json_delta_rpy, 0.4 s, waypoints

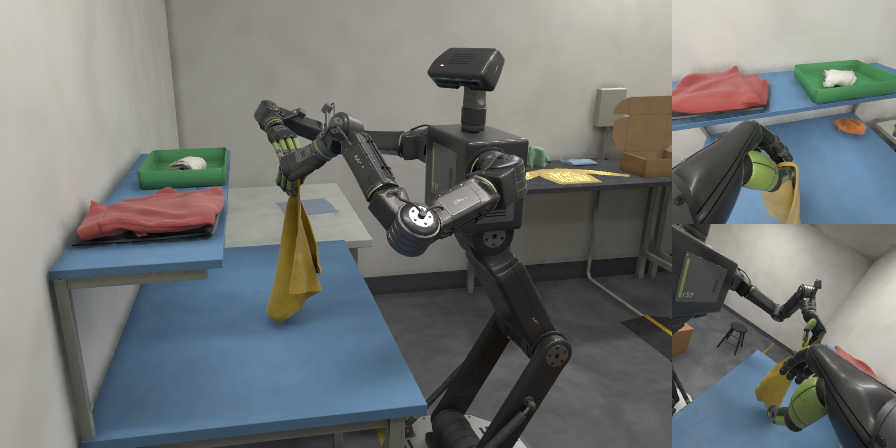R 468 -219 1198, -19 38 -91, -8 91 40, 47, tips 15 16 125, 21 78 125, 4 78 126, -13 78 122, -28 80 110. L 515 28 1207, 1 -57 -82, -100 -3 0, 3, tips 15 -38 125, 21 -56 125, 4 -55 125, -12 -50 122, -27 -52 109. Base. Camera 719 1440 1574, -20 -93 -31, -98 22 -1

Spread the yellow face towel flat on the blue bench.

{"right": {"position": {"x": -4.3, "y": -17.8, "z": -15.9}, "rotation": {"roll": -3.2, "pitch": 4.8, "yaw": -16.1}, "grip": 0.50, "thumb": {"thumb_x": 0.0, "thumb_y": 0.1, "thumb_z": 0.0}, "index": {"index_x": -0.1, "index_y": 0.4, "index_z": -0.1}, "middle": {"middle_x": 0.0, "middle_y": 0.1, "middle_z": 0.0}, "ring": {"ring_x": 0.0, "ring_y": 0.2, "ring_z": 0.0}, "little": {"little_x": 0.1, "little_y": 0.2, "little_z": 0.0}}, "left": {"position": {"x": 7.5, "y": -10.6, "z": 3.5}, "rotation": {"roll": 1.5, "pitch": 0.9, "yaw": 11.1}, "grip": 0.02, "thumb": {"thumb_x": 0.3, "thumb_y": -0.9, "thumb_z": -0.2}, "index": {"index_x": 0.0, "index_y": 1.1, "index_z": -0.2}, "middle": {"middle_x": 0.0, "middle_y": 0.2, "middle_z": 0.0}, "ring": {"ring_x": 0.0, "ring_y": -0.9, "ring_z": 0.0}, "little": {"little_x": 0.2, "little_y": -0.9, "little_z": 0.0}}, "base": {"forward": -0.4, "left": 0.3, "turn_left": 0.0}}
